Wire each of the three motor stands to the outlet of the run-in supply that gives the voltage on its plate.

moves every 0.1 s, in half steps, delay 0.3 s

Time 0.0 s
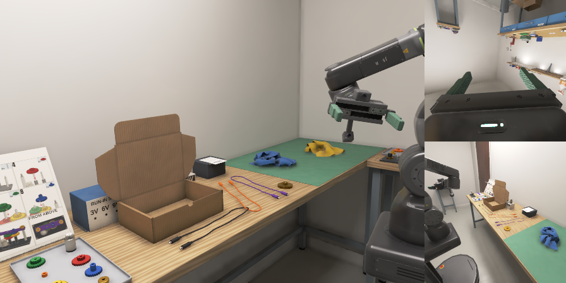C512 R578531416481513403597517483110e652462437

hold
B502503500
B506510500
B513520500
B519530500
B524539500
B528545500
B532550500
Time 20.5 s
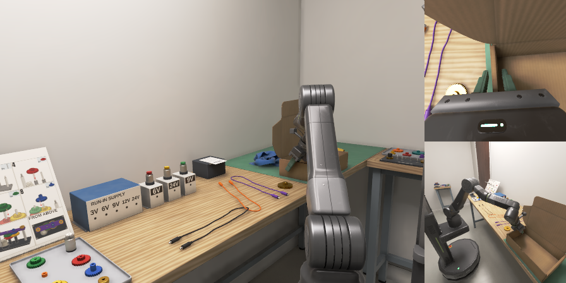C512 R581611601461584538570500571030e576526497

R495424468
R461440462
R428464461500502500500
R411490467500506500500
R404506471500510500500
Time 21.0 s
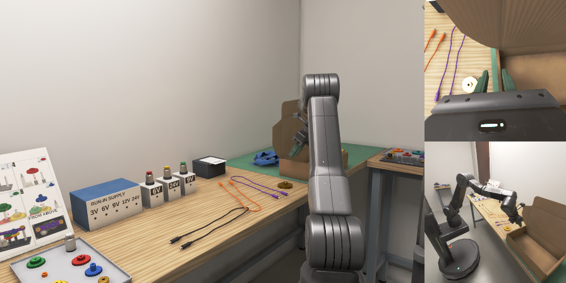C512 R582593595461584538570500571030e576518489

R403512474500512500500
R402514477503514501500
R403514481503516501500
R402514484501516502500
R402514488501516502500
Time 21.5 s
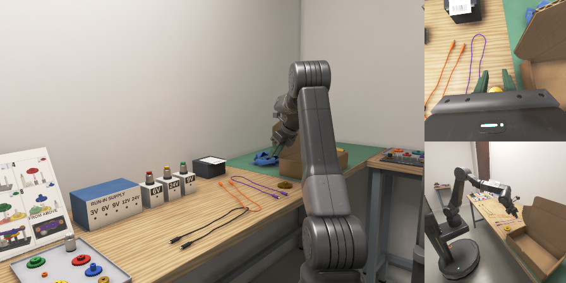C512 R557592587464584542576500565030e565509478

R401514494501518502500
R401514494501518502500
R406518495503516501500
R412524497503514501500
R424528497501512502500
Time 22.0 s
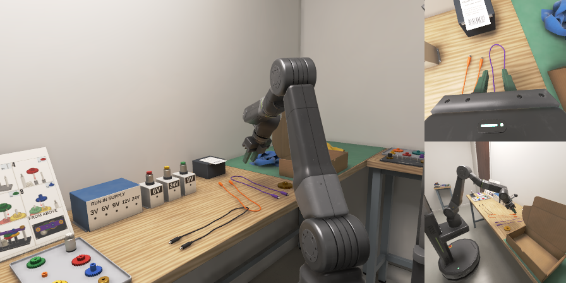C512 R530596585471583548585500552030e552507473

R438532497501510502500
R452534498500508500500
R464532498500506500500
R476528498501504502500
R485522498
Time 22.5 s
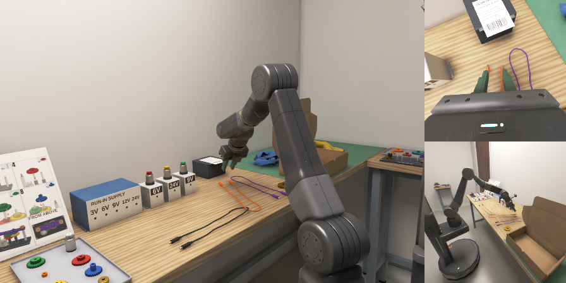C512 R509605584476582552591500542030e540510474

R492516498500502500500
hold
hold
hold
hold
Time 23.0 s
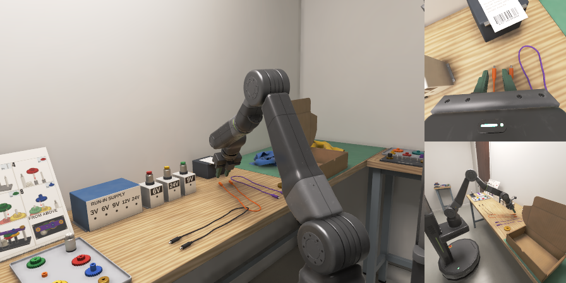C512 R504611585478582552592500539030e535514478

R501498497
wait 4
R500498496
hold
hold
hold
R497506499502504499500
R493516500503506501500
R493522500501510502500
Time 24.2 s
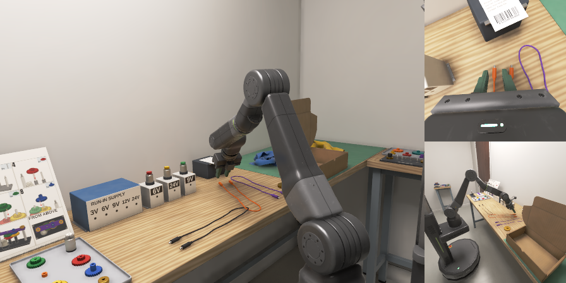C512 R504611584478582552592500539030e535514477

R497524502500512500500
R497526499
R499524498500504500500
R499516498
R499510498
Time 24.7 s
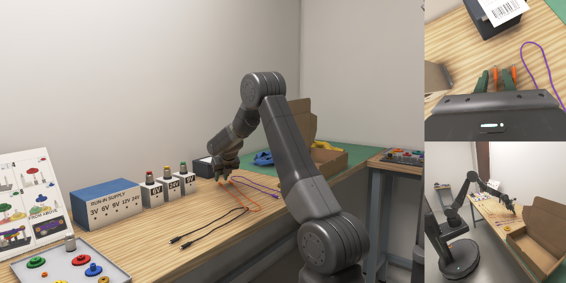C512 R502616585481582554595500532030e533516480

hold
R501498497
R501498497
hold
hold
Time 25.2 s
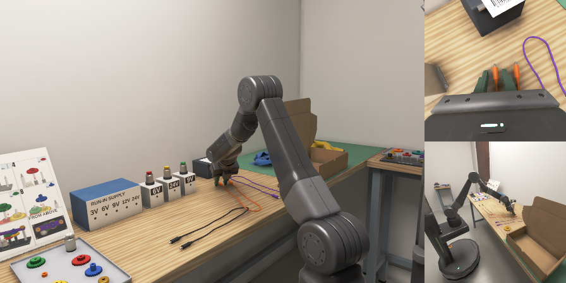C512 R502621585482582555595500530030e531518481

hold
R501496497502500499470
hold
hold
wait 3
R499492498
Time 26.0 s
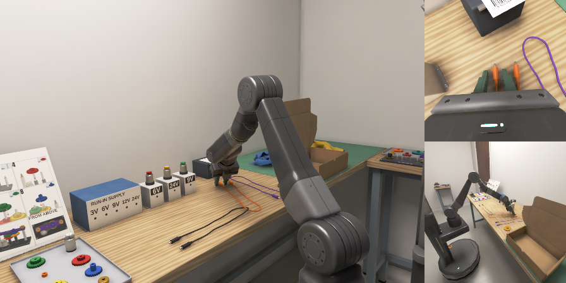C512 R502621585483582555595499530022e531518481

R498480497
R493466488500498500500
R485458474498494501500
R473454458498488501500
R460454440500482500500
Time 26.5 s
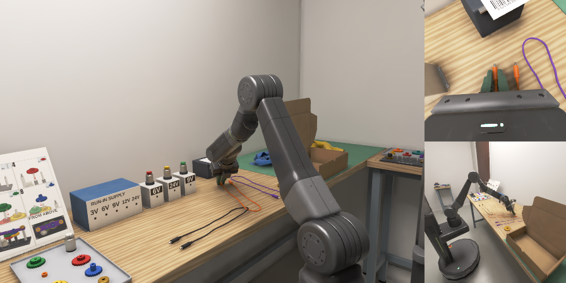C512 R502619585483582555595500530011e531517480

R449460426500478500500
R443470415500478500500
R440480410499476498500
R439488409499476498500
R442496411500476500500
